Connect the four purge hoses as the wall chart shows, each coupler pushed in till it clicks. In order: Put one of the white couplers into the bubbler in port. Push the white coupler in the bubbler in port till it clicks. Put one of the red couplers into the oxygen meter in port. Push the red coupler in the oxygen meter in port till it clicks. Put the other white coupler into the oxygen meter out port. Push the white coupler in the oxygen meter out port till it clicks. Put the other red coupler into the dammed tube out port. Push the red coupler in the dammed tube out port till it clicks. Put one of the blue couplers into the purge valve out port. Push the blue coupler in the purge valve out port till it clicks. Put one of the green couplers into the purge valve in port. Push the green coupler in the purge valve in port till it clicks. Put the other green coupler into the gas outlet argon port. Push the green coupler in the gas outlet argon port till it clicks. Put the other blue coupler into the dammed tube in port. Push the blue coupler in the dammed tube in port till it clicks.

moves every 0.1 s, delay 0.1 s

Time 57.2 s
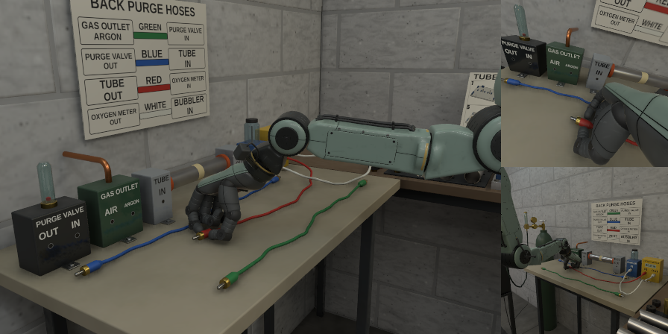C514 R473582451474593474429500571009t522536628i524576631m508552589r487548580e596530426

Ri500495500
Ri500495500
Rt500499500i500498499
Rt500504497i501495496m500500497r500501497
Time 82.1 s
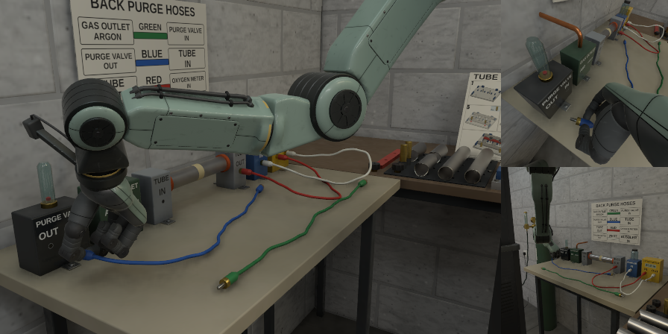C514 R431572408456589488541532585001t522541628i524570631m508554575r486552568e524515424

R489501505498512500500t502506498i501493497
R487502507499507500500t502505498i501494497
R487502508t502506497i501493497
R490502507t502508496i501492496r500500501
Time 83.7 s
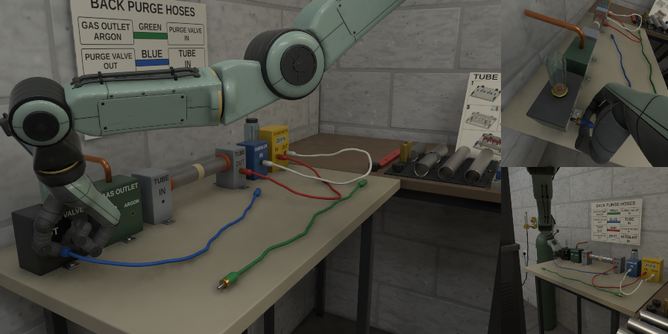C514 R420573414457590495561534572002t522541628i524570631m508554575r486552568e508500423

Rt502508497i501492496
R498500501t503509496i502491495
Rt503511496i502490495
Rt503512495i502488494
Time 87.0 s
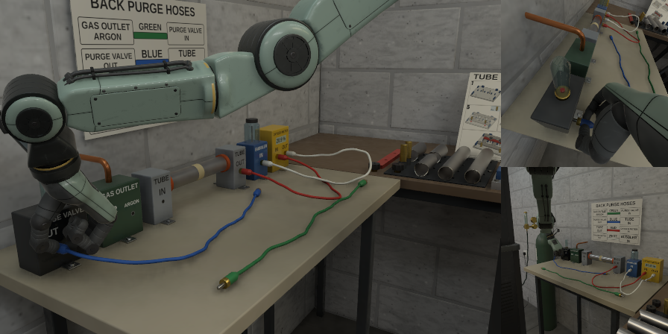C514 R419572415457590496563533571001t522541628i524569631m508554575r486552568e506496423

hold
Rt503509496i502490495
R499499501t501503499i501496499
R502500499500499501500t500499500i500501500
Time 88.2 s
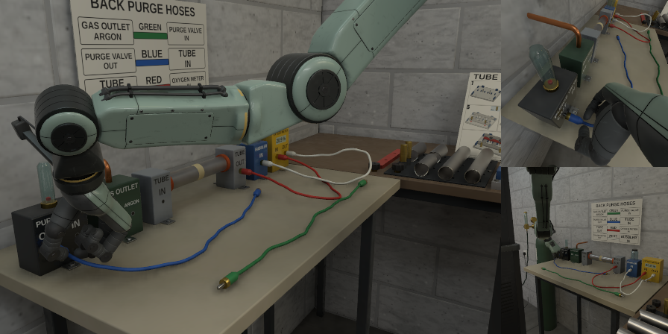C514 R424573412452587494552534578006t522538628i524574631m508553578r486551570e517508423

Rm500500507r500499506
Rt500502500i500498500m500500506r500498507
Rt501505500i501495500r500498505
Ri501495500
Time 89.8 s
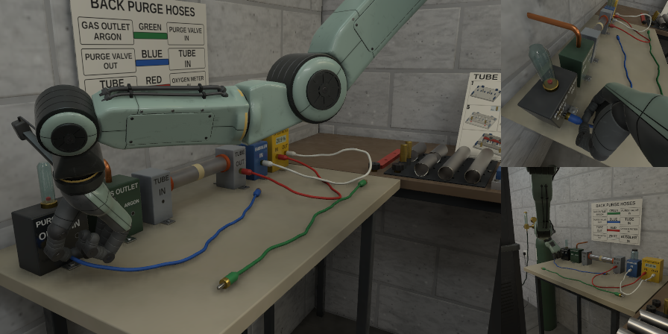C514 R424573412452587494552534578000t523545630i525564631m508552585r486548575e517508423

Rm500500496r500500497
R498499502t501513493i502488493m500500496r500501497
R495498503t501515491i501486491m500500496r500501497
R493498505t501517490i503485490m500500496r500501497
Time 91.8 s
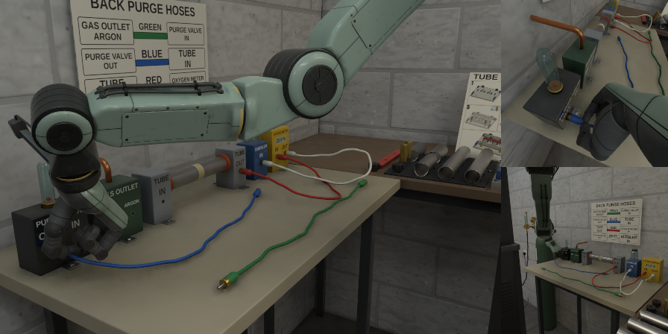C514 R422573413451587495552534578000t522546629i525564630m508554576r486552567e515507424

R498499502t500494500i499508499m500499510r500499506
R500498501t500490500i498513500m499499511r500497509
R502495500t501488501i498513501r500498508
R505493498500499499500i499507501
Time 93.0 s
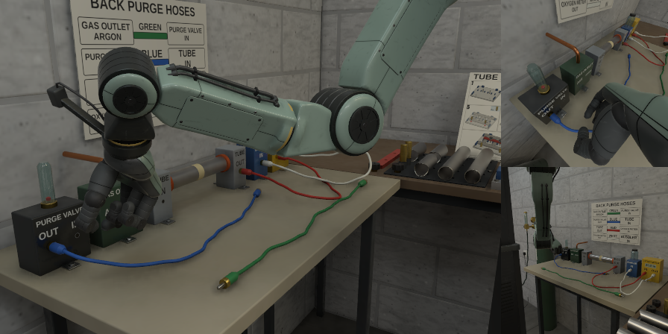C514 R438561412455588483524530592010t522536629i523577630m508552589r486548580e533522429

R527497501504482501500
R527499501504482501500
R527500501504482501500
R526501501504483501500
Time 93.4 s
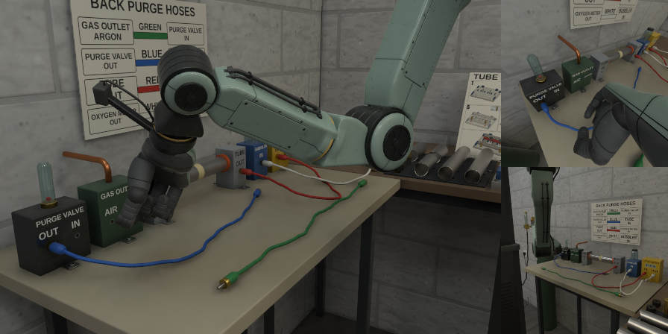C514 R450560412460589476497525597010t522536629i523577630m508552589r486548580e547530434

R526503501504483501500
R526504501505482502500
R526505501505482502500
R526506501504483501500
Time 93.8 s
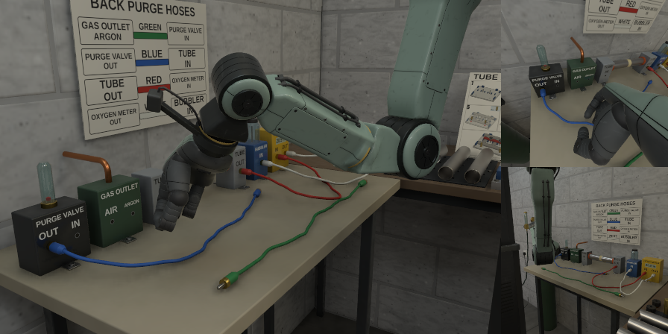C514 R461561412465590473471517594010t522536629i523577630m508552589r486548580e562536441

R526507501504483501500
R525508501504482502500
R525509501504482502500
R526509501504483502500
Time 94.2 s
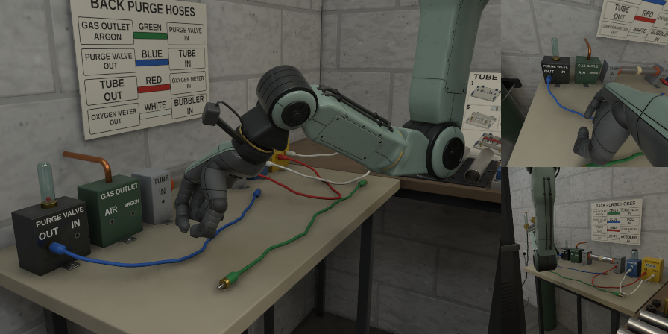C514 R474565413472591470443510582010t522536629i523577630m508552589r486548580e580539451

R526510501504483502500
R526511501504483502500
R525511500504483502500
R522511500503484502500
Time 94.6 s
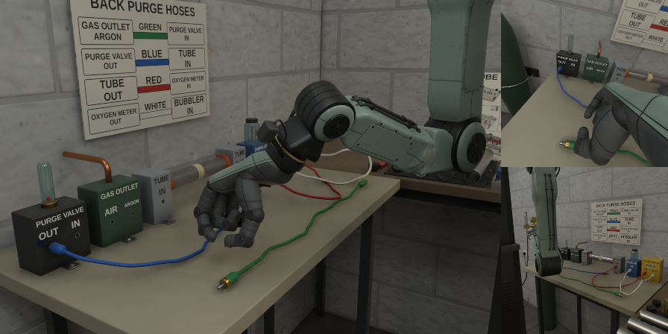C514 R486570413477592469424503565010t522536629i523577630m508552589r486548580e594538461

R517509500502488502500
R511506501501493501500
R505503501500496500500
R501501500
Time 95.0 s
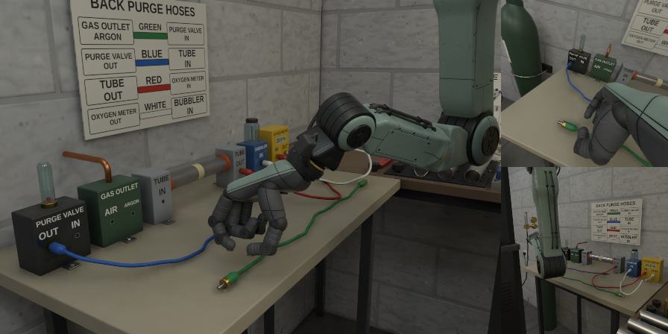C514 R491572413479593469416500554010t522536629i523577630m508552589r486548580e601537465

R500500499500500500500
hold
hold
R496503496
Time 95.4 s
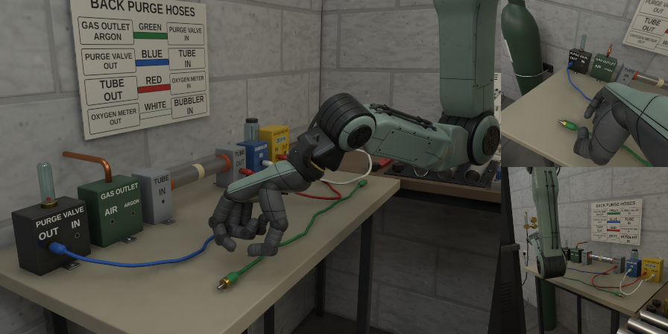C514 R491572413479593469416500554010t522536629i523577630m508552589r486548580e601537466

R493508491
R490512487
R490515487500499500500
R493516491
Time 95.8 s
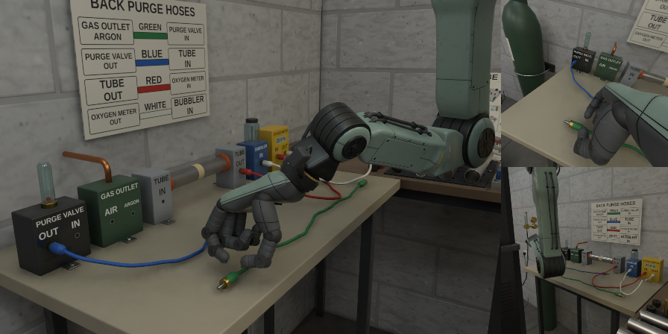C514 R488576409480593469416500554010t522536629i523577630m508552589r486548580e597537464

R498514497
R500510500
R500506500
hold
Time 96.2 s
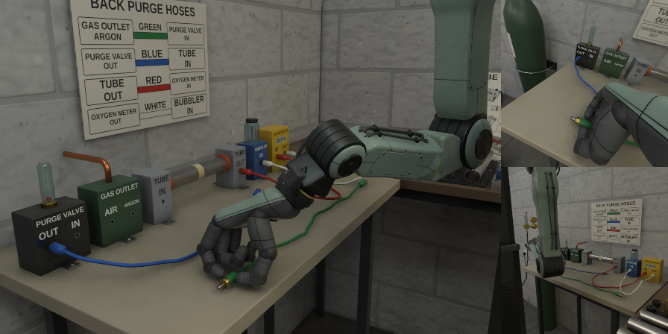C514 R487582407480593468416500554010t522536628i523577630m508552589r486548580e596538463

hold
Rt500502500i500497500
Rt500504500i500495500
hold
Ri501495500
Ri501495500
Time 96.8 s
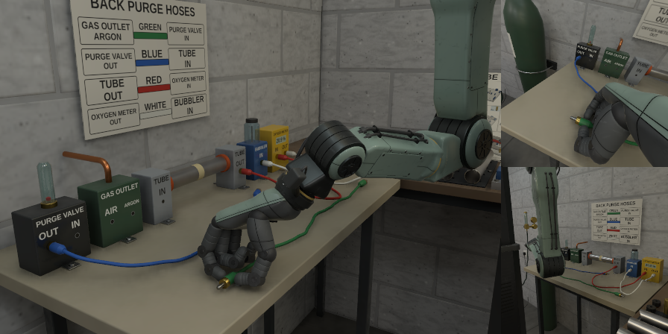C514 R487582407480593468416500554005t522539628i524573631m508552589r486548580e596538463

R500501500t500497501i500498500
Rt500502499i500497498m500500499r500500499
Rt501507496i501493495m500500496r500500496
Rt501512495i502489494
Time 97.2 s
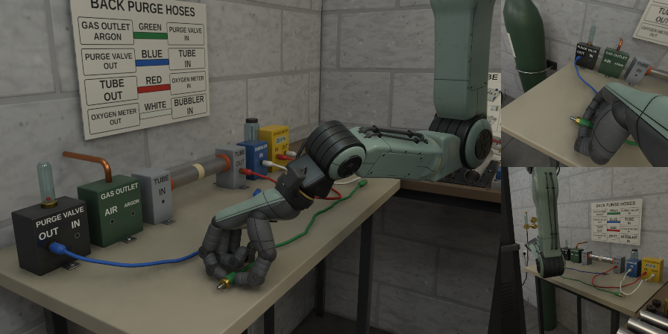C514 R487582407480593468416500554004t522538628i524570631m508552589r486548579e596538463

Rt501509496i502492496m500500496r500500496
R500499500t501506498i501494498m500500496r500500497
R500497500t501504499i501496499m500500496r500500497
R498492501500501499500m500500496r500501497
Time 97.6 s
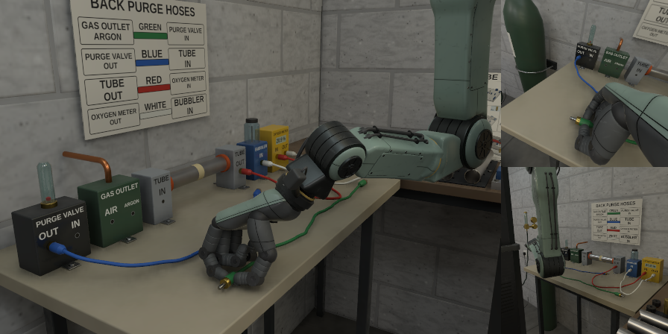C514 R487582407480593468416500554001t523540627i525569630m508552583r486548574e596538463

R495487501500503499500m500500496r500501497
R488483502500507499500m500500496r500501497
R480480504500512499500
R475479505499515499500t500505498i500494497m500501498r500501497
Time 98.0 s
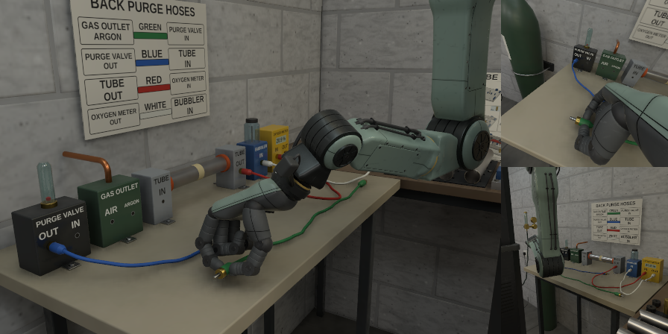C514 R484577408479593469419501558002t523540628i525570630m508552579r486549571e593538460

R473480506499517498500m500501498
R473483505499518498500t501506498i501493497m500502498r500502498
R474486504500518498500t501508497i501492496
R475489504500518499500t502509496i502491495
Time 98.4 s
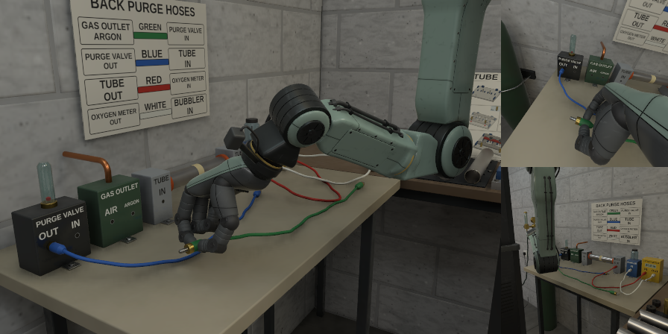C514 R473569410474593473436504576002t522540628i524569630m508554576r486551568e579539451

R475492503499519499500t502511496i502490495
R477494503499519498500t502512495i502489494
R478495503499518498500
R479498502499518499500t502512495i503487494
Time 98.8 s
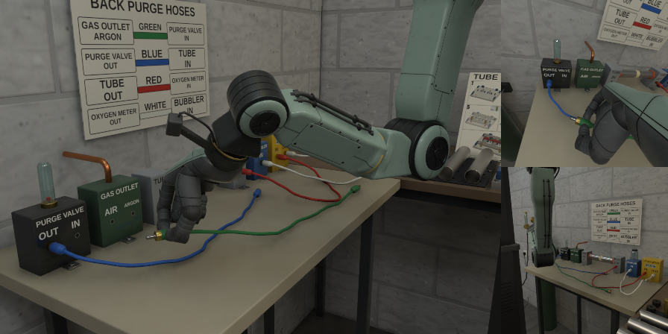C514 R462565412469593480460507591002t522541628i524569630m508554575r486552567e565537442

R480500502499518499500
R481501502499518499500
R482502502498518499500
R483503503498518500500
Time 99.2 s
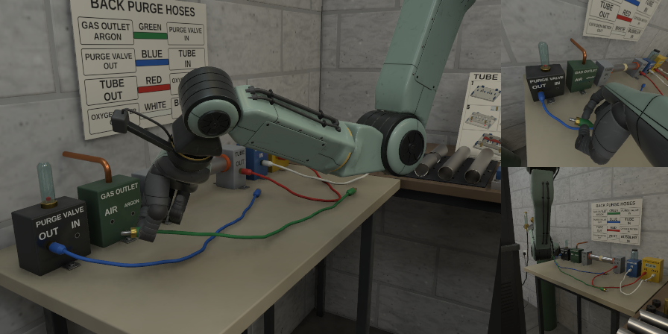C514 R453565413466593487486509599002t522541628i527568631m508554575r486552567e551532434

R484504503498518500500
R485505503498518500500
R486505503498518499500
R486505503498518499500
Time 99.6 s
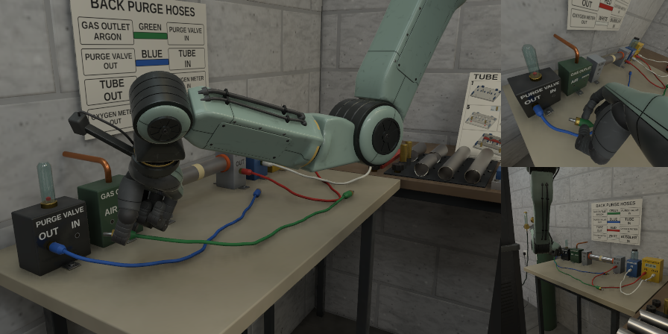C514 R445567415463593494518513598002t522541628i527568631m508554575r486552567e537524428

R487505504498518500500
R488505505498517500500
R489505506498517500500t503513494
R489504507498516500500
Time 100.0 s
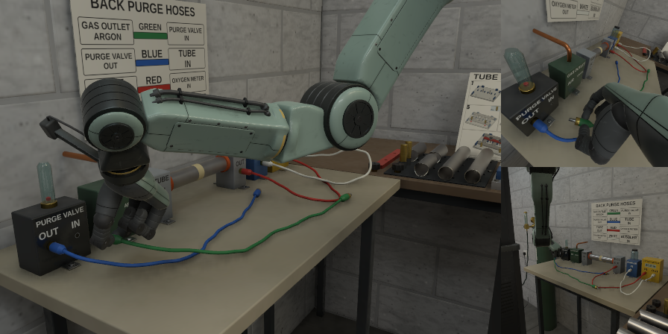C514 R440569417463593501540515590002t522541628i527568631m508554575r486552567e528518425

R488505508498514500500
R487505510499510501500
R486504510
R488502509500502500500
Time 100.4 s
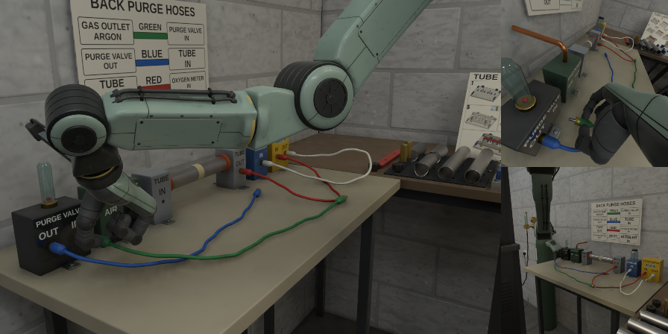C514 R434572421463593507558517579002t522541628i527568631m508554575r486552567e519511424

R491501505
R496500502t504511495i499489494
Rt503507497i498493496
Rt503506498i499495497
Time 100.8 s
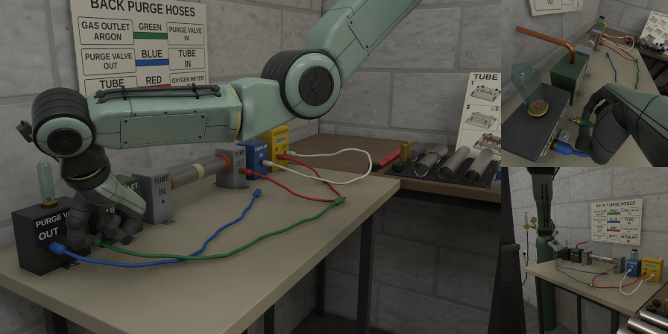C514 R430573423463593508560517578002t522541628i526568631m508554575r486552567e515507425

Ri501495498
hold
hold
R498500502499498500500
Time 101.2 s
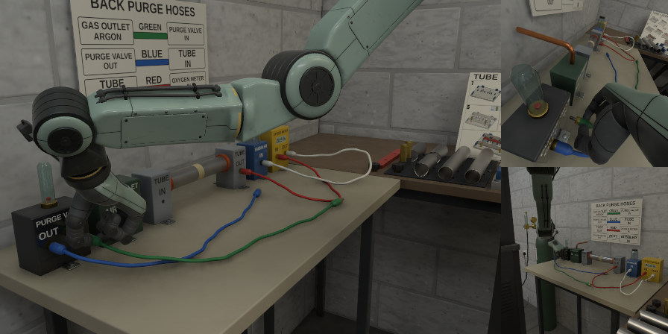C514 R430572423463593508560517578003t524540628i524569631m508554575r486552567e515507425

R495500504499497500500
R494500504500497500500
R495500504
R496500503
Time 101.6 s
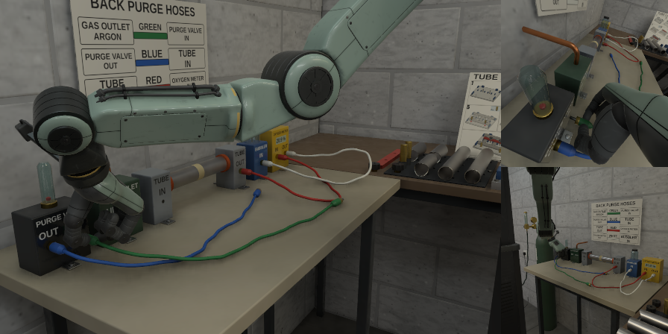C514 R428573425463593506556518581002t524540628i524569631m508554575r486552567e514507426

R497500502
Ri501493496
R499499501t502508497i502492496
Rt502509496i502491495
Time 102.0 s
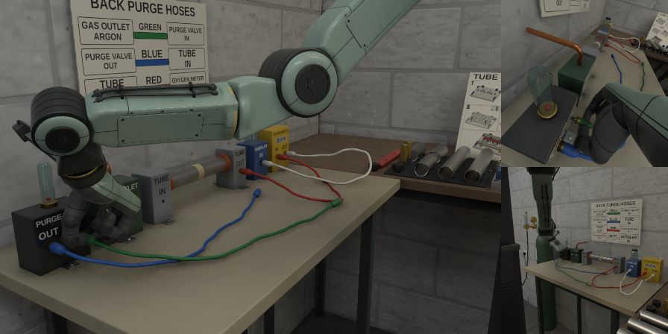C514 R427573425463593506556518581002t523540628i524569631m508554575r486552567e514507426

Rt502511495i502490494
R499500501t502512494i502488493
R498500502t502513494i502487493
R496500502
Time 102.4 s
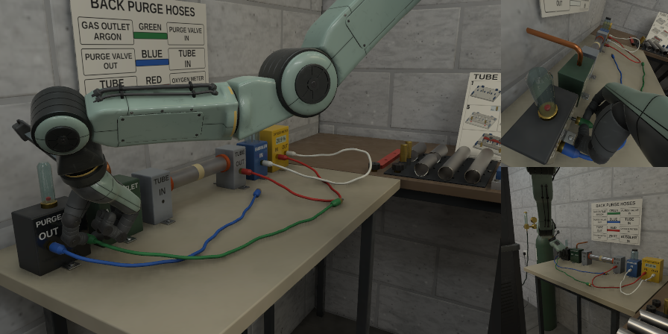C514 R427573425463593506556518581002t523541628i525569631m508554575r486552567e514507426

R495500503t503512495
R495500503
hold
hold
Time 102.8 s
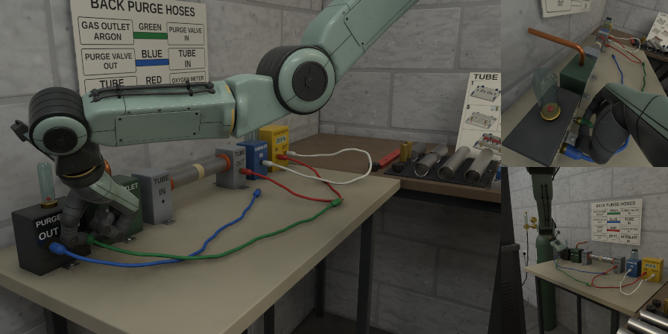C514 R426573426463593506556517581001t523541628i524569631m508554575r486552567e513505426

R498499501t502509496i502490495
R499499501t501503499i501497499
R501500500t500499500i500501500
R503500498500499500500
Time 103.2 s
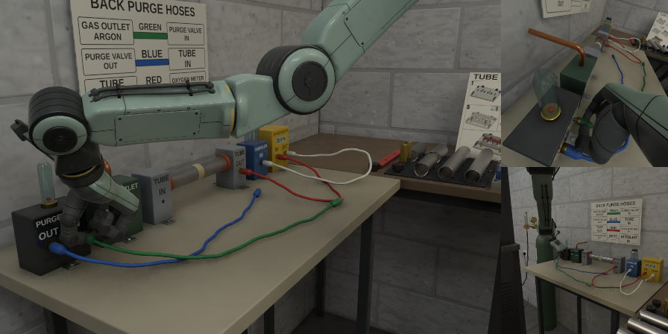C514 R426573426463593506556518581003t523540628i525570631m508554575r486552567e513506426

R507501495501499501500t500499500
R511502493501499502500i500500499
R511502493501499502500t500498500i500502500
R508501495501499502500i500502500
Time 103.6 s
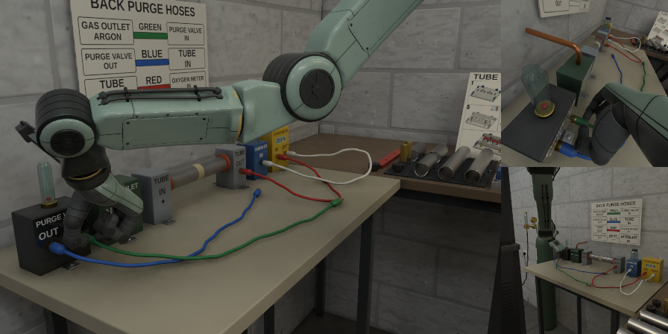C514 R429573424461592506555518582004t523539628i524571631m508554575r486552567e516509426

R504501497t500499500i500503500m500499506r500498505
Rt500501501m500497509r500499506
Rm500498509r500499506
Rm500500507r500499507
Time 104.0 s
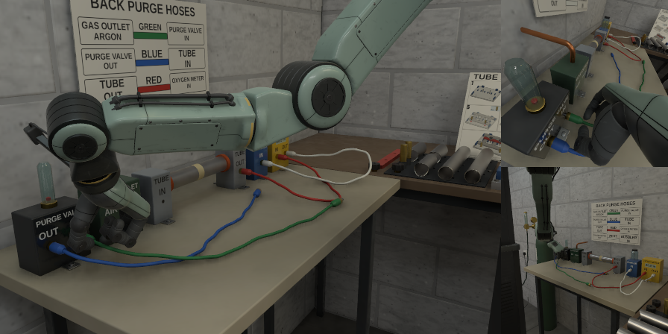C514 R431573423460591507554518582006t523538629i524574631m508552583r486550572e519511425

Rt500502500i500498500m500501506r500498507
Rt499505500i500495500
hold
Rt500504500i501495500
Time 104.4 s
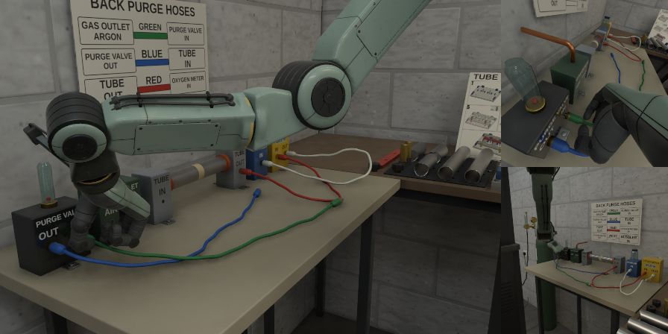C514 R431573423460591507554518582003t523540629i524572631m508553589r486548579e519511425

Rt500503500i500495500
Rt500503500i500495500
Rt500504500i500495500
Rt500505499i501494499
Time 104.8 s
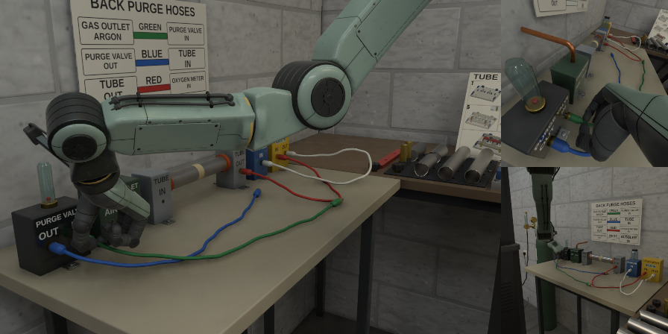C514 R431573423460591507554518582000t522544629i524567631m508553590r486548580e519511425

Rt500506499i501494498
Rt501507496i502493496m500500498r500500499
Rt501511493i502489493m500499496r500500496
Rt501511493
Ri502489494m500500496r500500496
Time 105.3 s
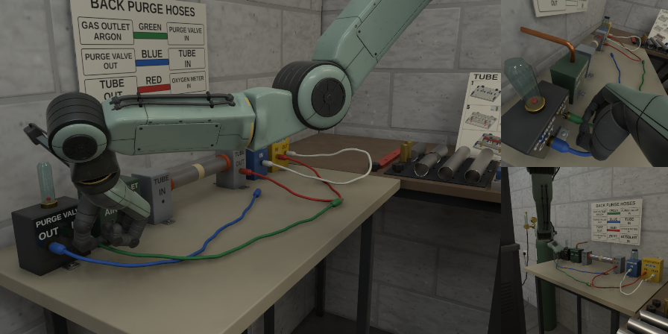C514 R431574423460591507554518582000t523546629i525565631m508552586r486548577e519511425

Rm500500496r500500497
Rm500500496r500500497
R499500501t501511494m500500496r500501497
R498499501i502489494m500500496r500501497
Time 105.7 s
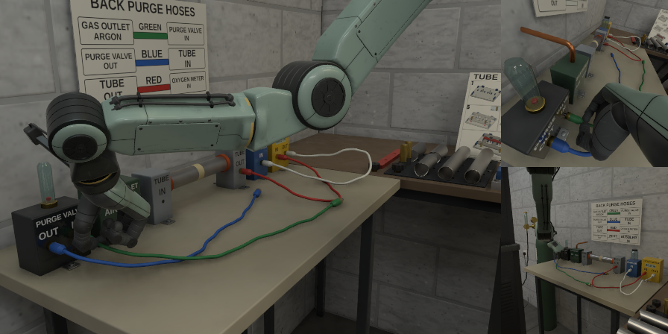C514 R431573423460591507554518582000t523546629i525565631m508552582r486548573e519511425

R496498503t501512493i502488493m500500496r500501497
R494498504t502514492i503486492m500500497r500501497
R492498506t502516491i503484491m500501498r500501497
R491497507t503518489i504483489m500501498r500501498
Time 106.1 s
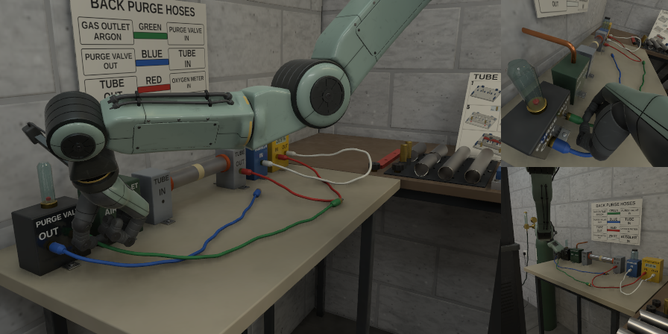C514 R430573423460591507554518582000t522546629i525565631m508553577r486550569e518511425

R491497507t503520488i504481488m500502499r500502499
Rt503521487i504480487m500501499r500501499
R493499504
R492501505
